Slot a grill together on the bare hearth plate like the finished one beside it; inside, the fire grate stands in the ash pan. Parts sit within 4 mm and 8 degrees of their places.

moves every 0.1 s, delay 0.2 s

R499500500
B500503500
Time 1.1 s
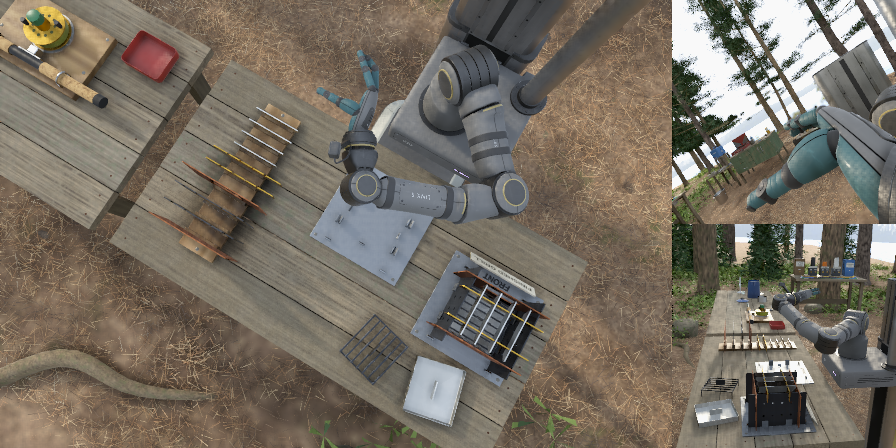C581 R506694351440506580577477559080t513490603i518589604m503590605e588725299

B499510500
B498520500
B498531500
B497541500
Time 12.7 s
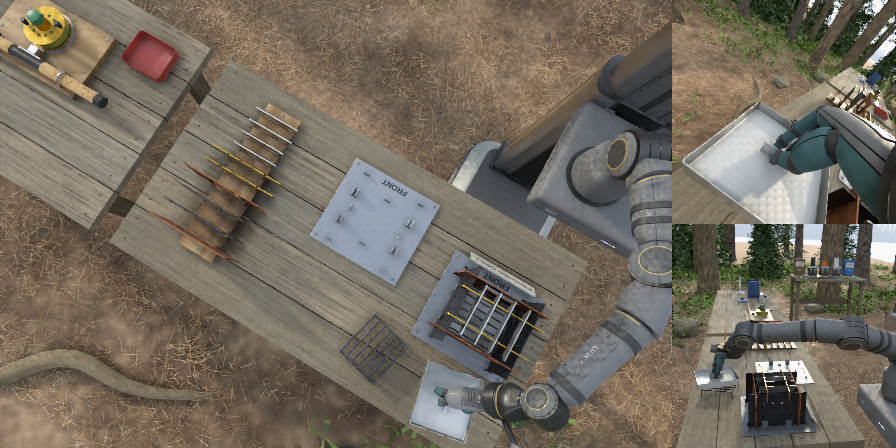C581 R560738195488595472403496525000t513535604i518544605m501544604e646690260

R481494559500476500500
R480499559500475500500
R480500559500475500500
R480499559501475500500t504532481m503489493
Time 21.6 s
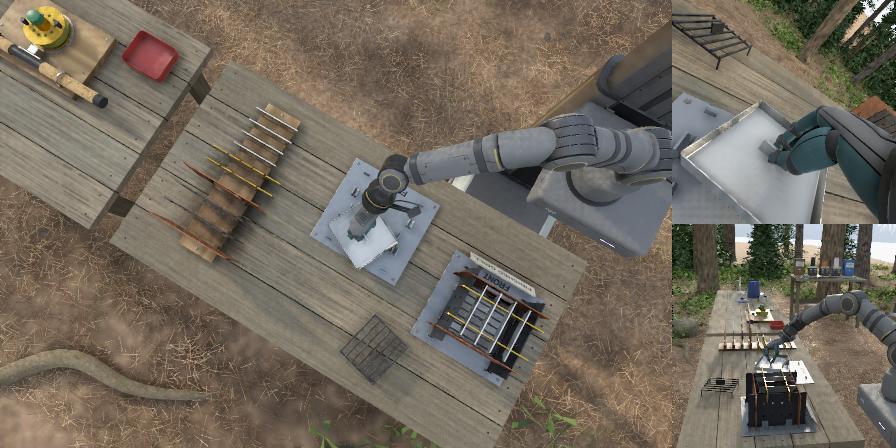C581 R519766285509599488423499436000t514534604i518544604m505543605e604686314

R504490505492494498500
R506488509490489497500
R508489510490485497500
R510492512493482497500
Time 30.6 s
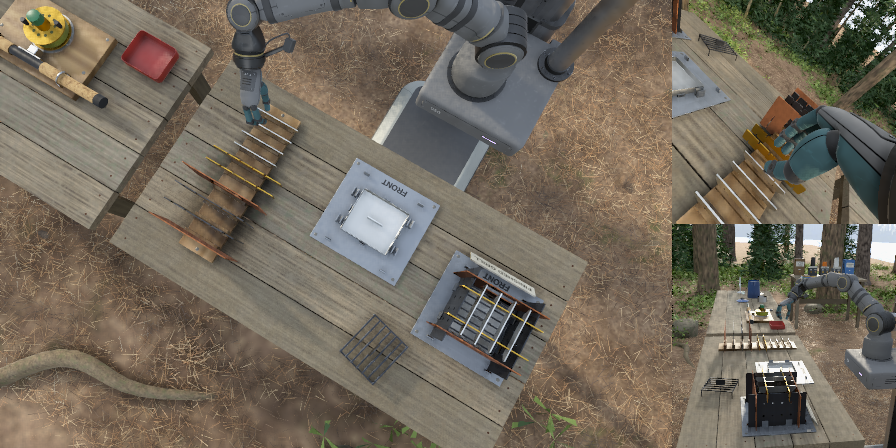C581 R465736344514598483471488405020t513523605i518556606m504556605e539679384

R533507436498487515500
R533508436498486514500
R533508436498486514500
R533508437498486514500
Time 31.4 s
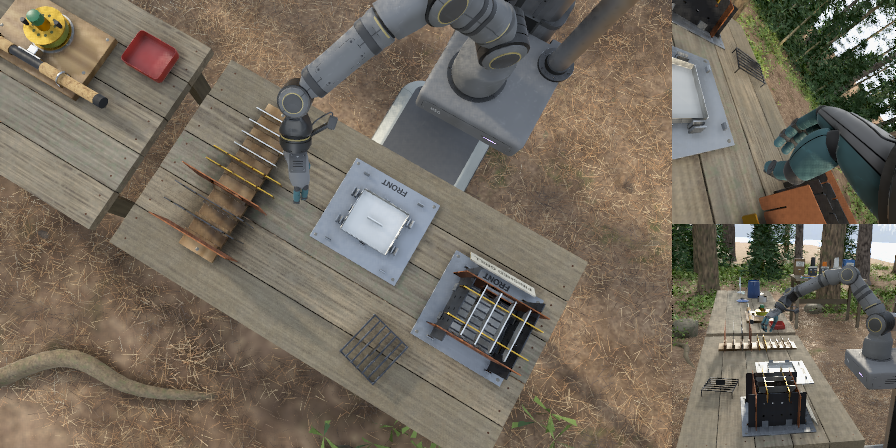C581 R486742301487597479507480402020t513523605i518556606m504556605e548670374

R532508437498486515500
R532508437498487514500
R532508437497487514500
R532508437497487514500
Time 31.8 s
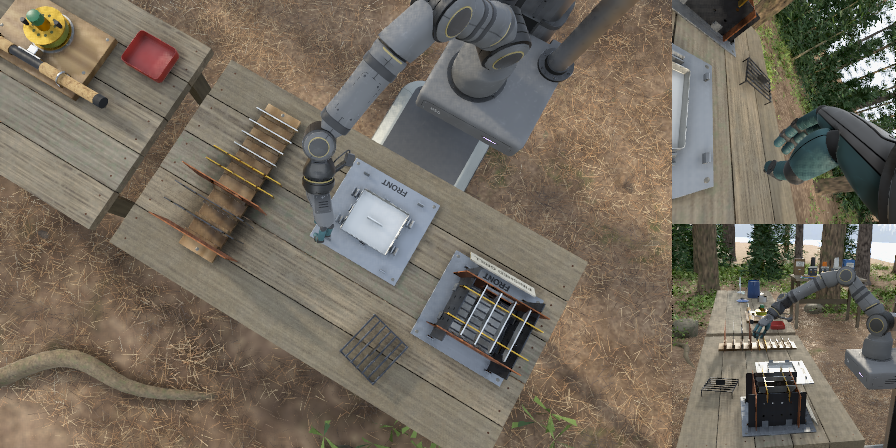C581 R494744283476594475523481405020t513523605i518556606m504556605e548672369

R532508437497486515500
R532509437498486515500
R532509437498487515500
R533509437498487514500
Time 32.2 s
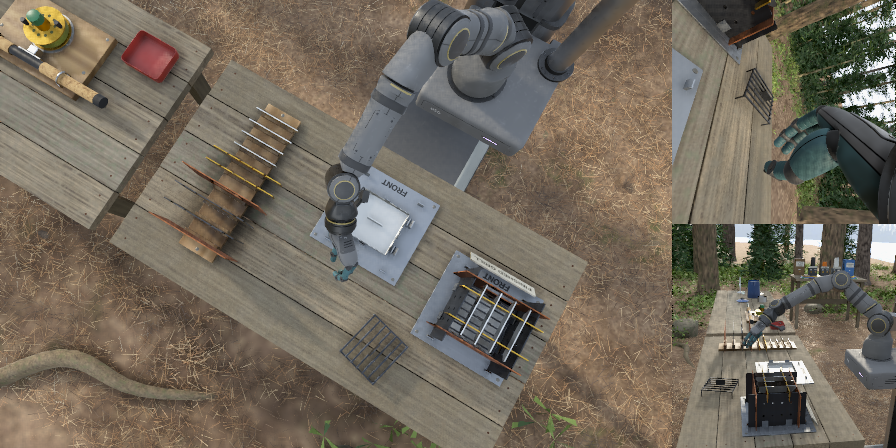C581 R504747262465588468541483410020t513523605i518556606m504556605e547676360

R532509438498487514500
R532509438497487514500
R531509438497487515500
R530511440497487514500
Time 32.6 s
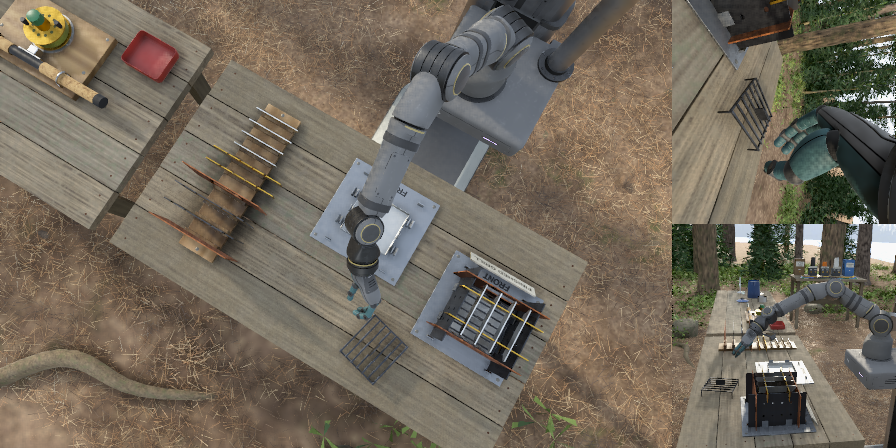C581 R515750240457581461556490418020t513523605i518556606m504556605e549684347

R527515445498488513500
R521522460499491510500
R513527476499495506500
R506525489499498503500
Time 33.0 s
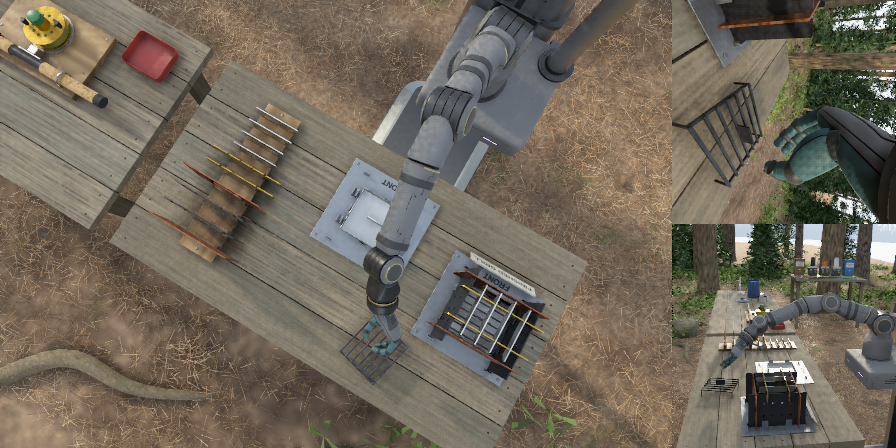C581 R525755219451572452569499428020t513523605i518556606m504556605e557702330

R501519496
R500510499
hold
hold
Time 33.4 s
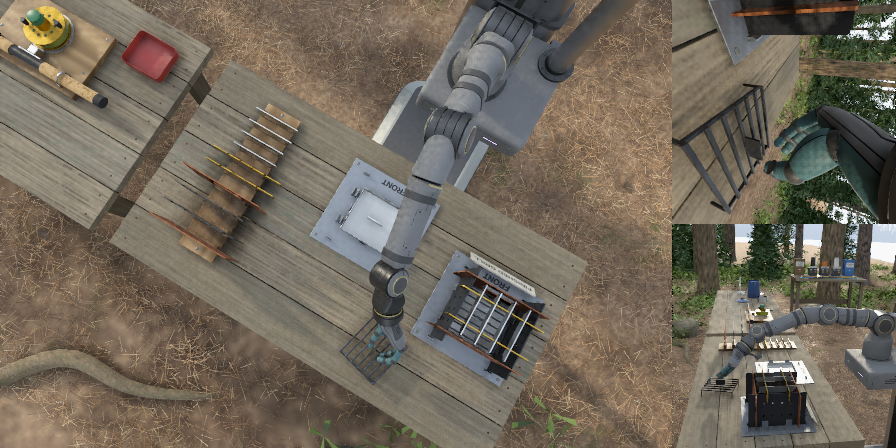C581 R526762216450571450571500429020t513523605i518556606m504556605e559709327

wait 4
R499499501
hold
hold
R500508501t500506500i500493500m500495500
R500515501
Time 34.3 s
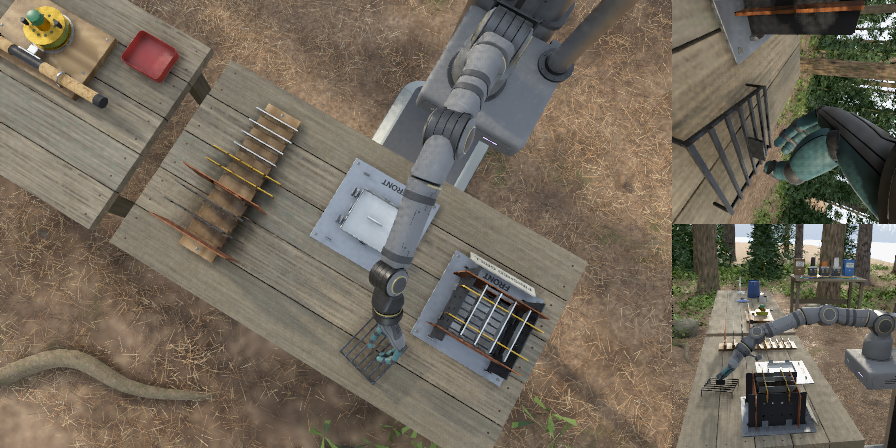C581 R526762216450571450571500429020t513523605i518556606m504556605e559709327

R500519501i500493499
R500516501t500505500i500493499m500495500
R500510501t500505500i500494500m500495500
Ri500495500m500495500
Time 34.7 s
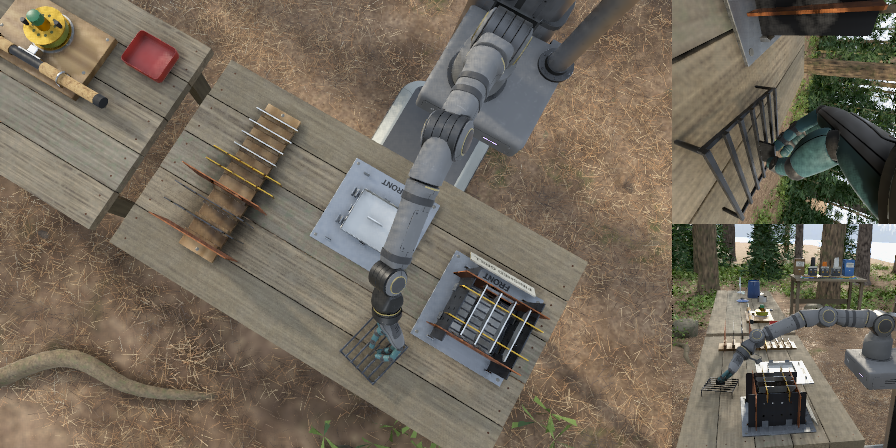C581 R526767216450571450571500429009t513528605i518549605m504551605e558711327

R499501501500499500500t500505500i500500499m500495500
Rt500501500i500501499m500495500
Rt500506498i500494498m500499499
R500500500t502519492i499485495m500495497
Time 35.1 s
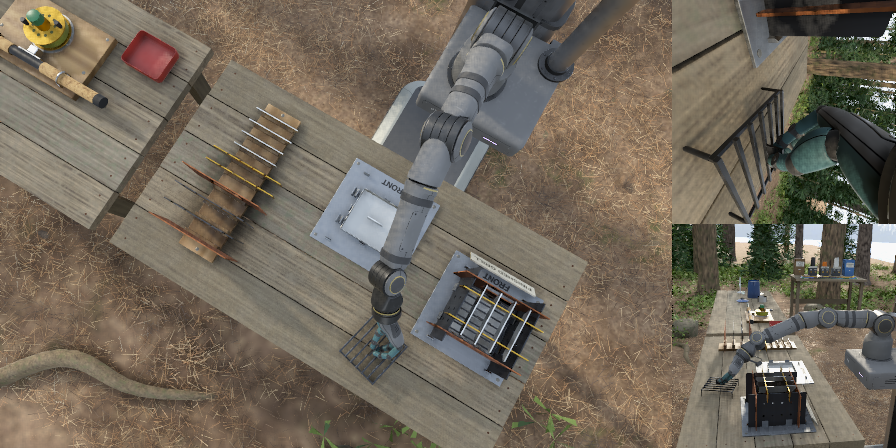C581 R526769216450571450571500430001t513532605i518546605m504546605e558713327

Rt504531483i498478490m501491494
Rt505534480i496477488m501489494
Ri495477487
hold
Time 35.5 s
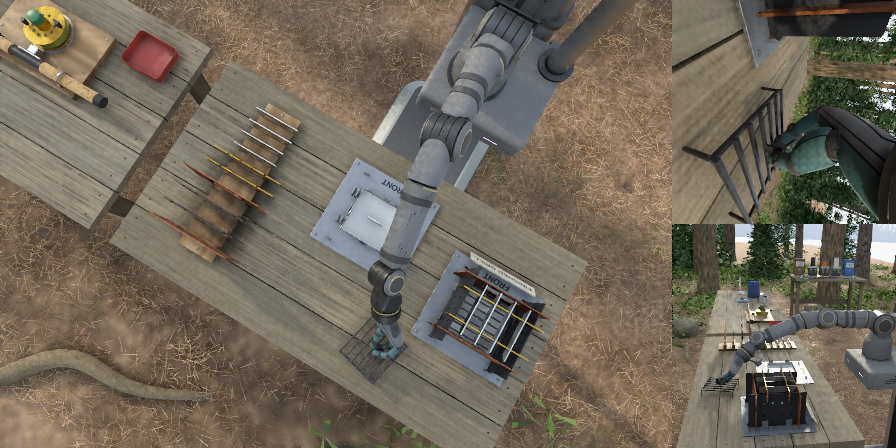C581 R526769216450571450571500430000t513534604i519543605m504544604e558713327

Rt505533480
R500498500
R499492500
R499485500
R499482501
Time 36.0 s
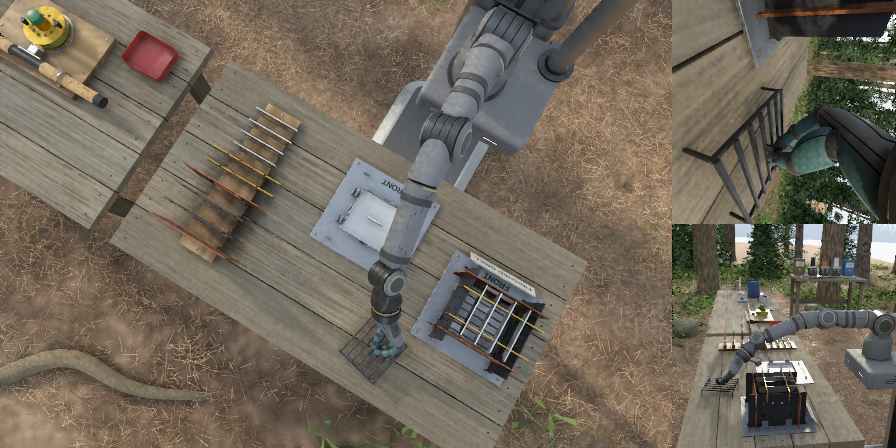C581 R527769216450571450571500430000t513534604i518543605m507544604e558713327

R500484501
R500490501
hold
hold
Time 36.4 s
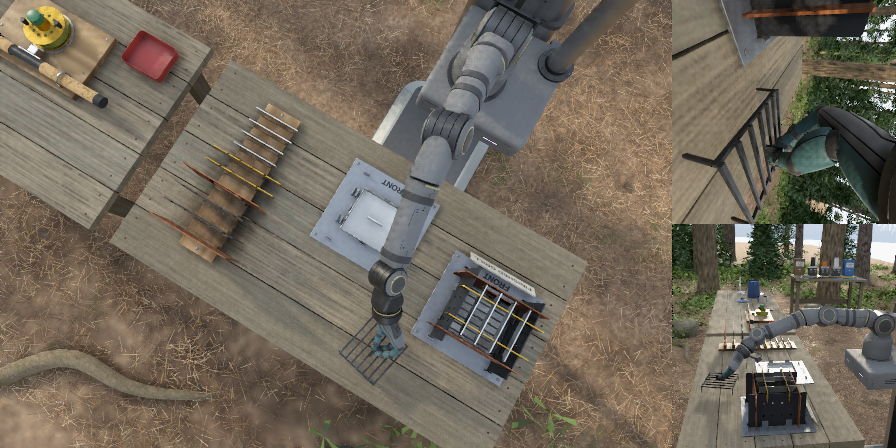C581 R526764216450571450571500430000t513534604i518543605m507544605e558710327

Rt507533480i497477487m497489494
hold
hold
R500493508498504499500
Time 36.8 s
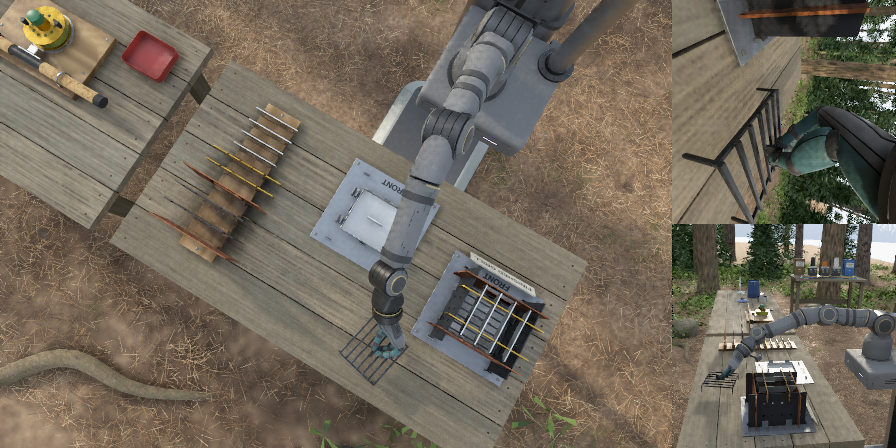C581 R527763216450571450571500430000t513534604i518543605m507544605e558710327

R500487516497509497500
R500480529496515496500
R501478538496519495500
R502480544497522496500
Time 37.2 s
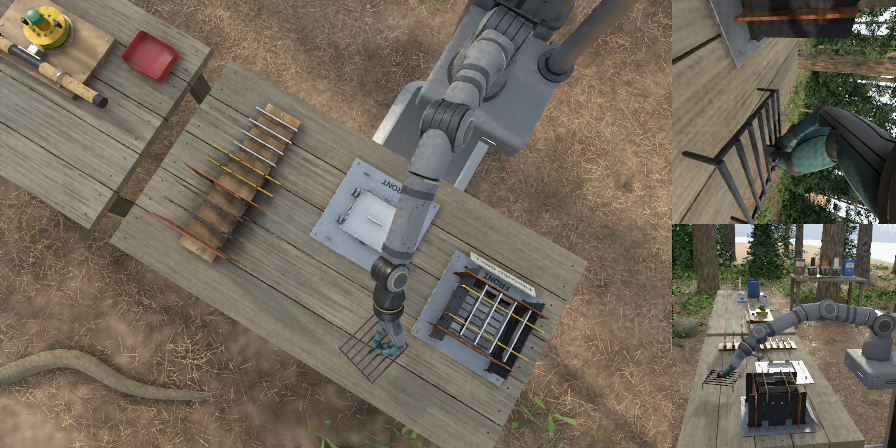C581 R526761219449571451567497426000t513534604i518543605m507544605e557705329

R503485545498524497500
R503491545499525498500e506461525
R502495545500525498500e509467521
R502498545500525499500e512472517
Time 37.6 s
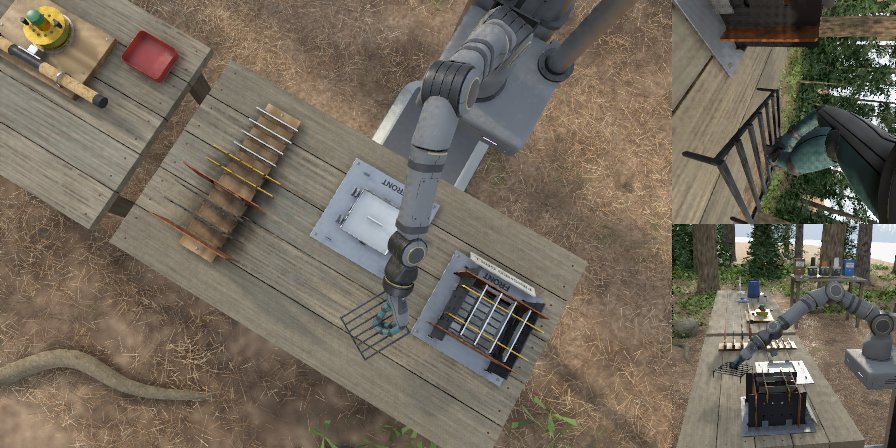C581 R527755233441571462546492412000t513534604i518543605m507544605e554687340

R502500544501525499500t507533480m497488493e516475513
R502500544500525500500
R501500543501525500500
R501500543500525500500m499490494
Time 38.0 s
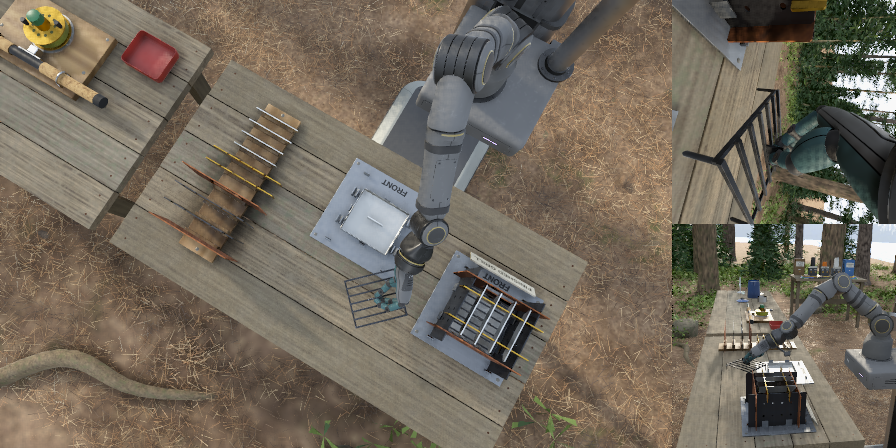C581 R527754248433572480520491402000t513534604i518543605m506544605e557677346

R501501542501526500500
R501501542500526500500t508533480i497476486m500491495
R501501542500526499500
R501500542500525499500
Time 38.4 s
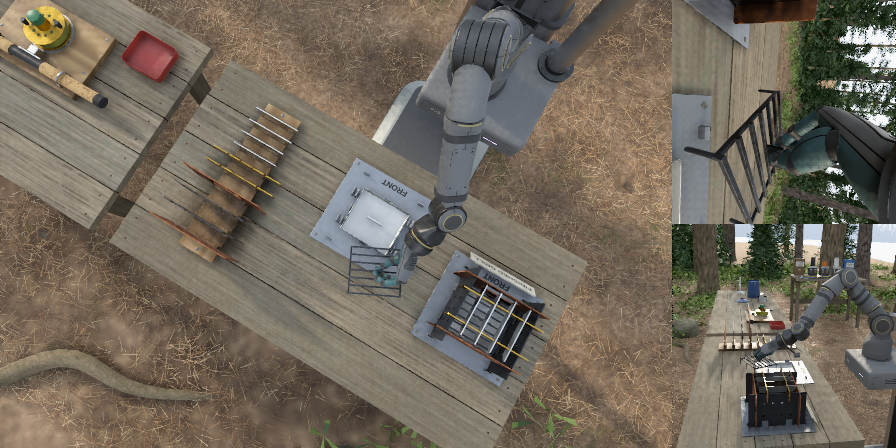C581 R528754263430572500491491401000t513534604i518543605m503544604e563671349

R501500543501525499500
R501503544501524500500
R501506544501521500500
R500510540500516500500
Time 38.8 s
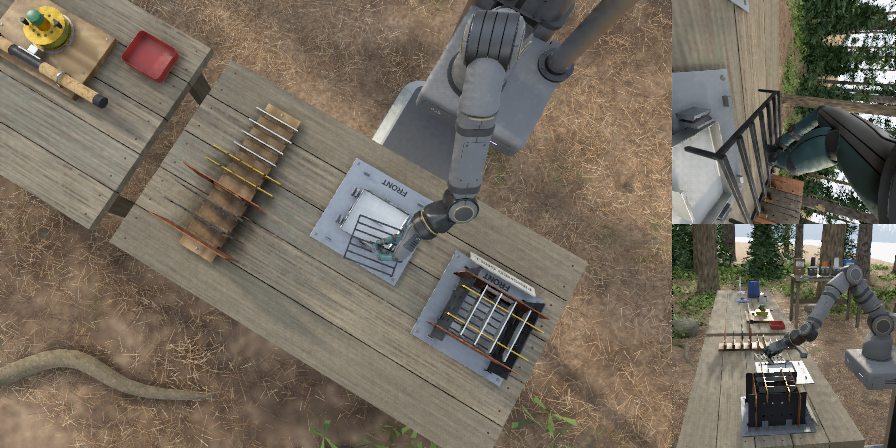C581 R528754278433572519464491407000t513534604i518543605m504544605e567667351

R500511533
R500509521500505500500
hold
hold
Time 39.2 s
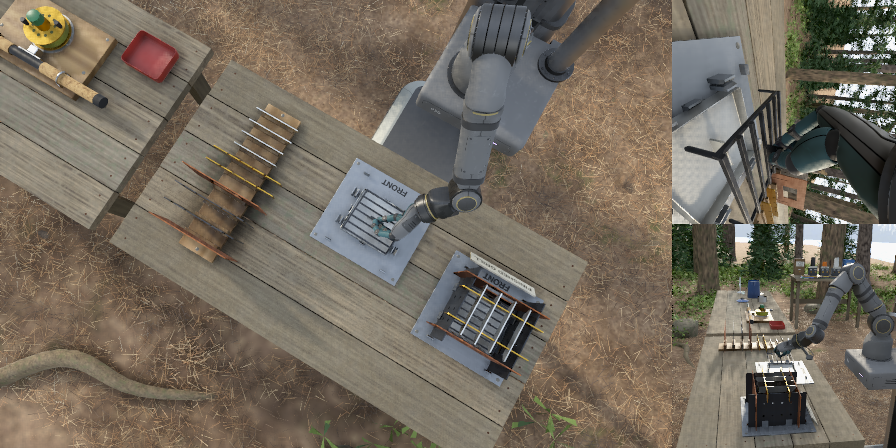C581 R529757291437572530449491415000t513534604i518543605m504544605e569666353

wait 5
R499500500
hold
hold
R500504499500498499500e494502499
R500508499501497499500e493504498
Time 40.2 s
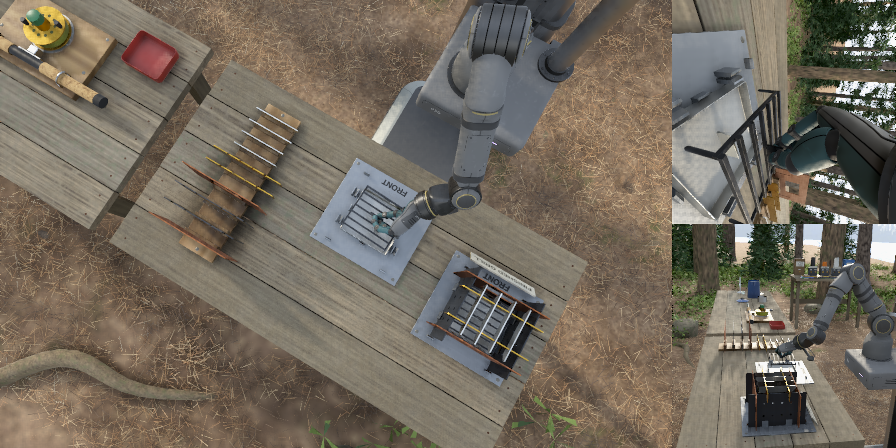C581 R529758293438572531447491415000t513534604i518543605m504544605e569665353

R500510500501496499500
R500509500501497499500
R500507500501498499500
R500506500
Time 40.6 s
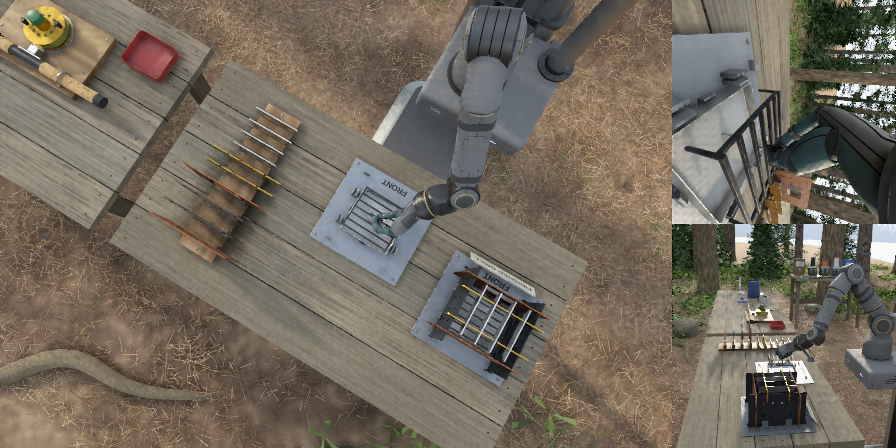C581 R529760292438572530450492414000t513534604i518543605m504544605e567666352

R500506500i497475485m500492496
R500506500
hold
R499502500
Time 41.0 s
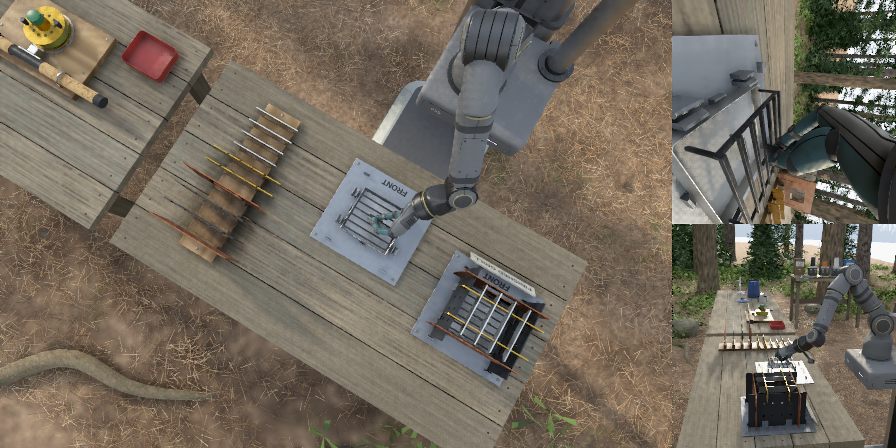C581 R529763292438572530451494413000t513534604i518543605m504544605e566668351

hold
hold
hold
R500503500500500501500
